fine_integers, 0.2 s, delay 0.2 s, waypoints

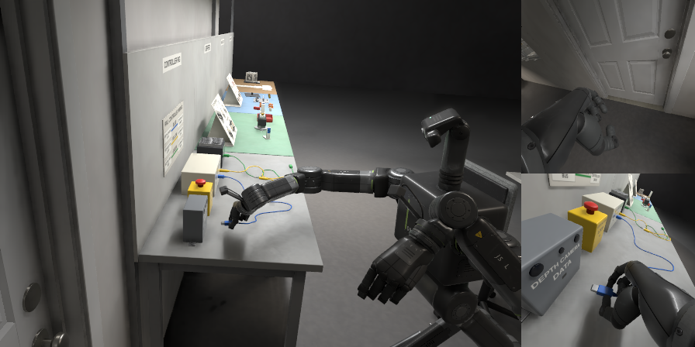R 637 -317 900, 32 -11 -94, -18 -98 5, 4, tips 18 33 107, 20 59 109, 7 45 63, -10 43 56, -22 42 51. L 455 360 1122, 20 -22 -95, -84 -54 -5, 14, tips 17 -26 106, 17 -68 108, 6 -43 74, -10 -40 66, -22 -39 59. Base. Camera 814 908 1590, -21 -91 -36, -98 19 7
63739,-31738,89978,30062,-2587,5144,393,1797,3274,10668,2000,5867,10880,655,4466,6298,-981,4270,5622,-2169,4191,5115,45456,36025,112153,26347,-14606,4362,1394,1741,-2648,10627,1715,-6766,10769,649,-4318,7432,-966,-3988,6611,-2164,-3914,5895,0,0,0

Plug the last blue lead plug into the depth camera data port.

65829,-32041,89958,30061,-2588,5137,0,2096,4674,9868,2129,4464,10021,657,4446,6321,-998,4257,5600,-2107,4104,5183,45441,35977,112174,26382,-14526,4378,1395,1741,-2648,10627,1715,-6766,10769,649,-4318,7431,-966,-3988,6611,-2164,-3914,5895,-1,19,-1
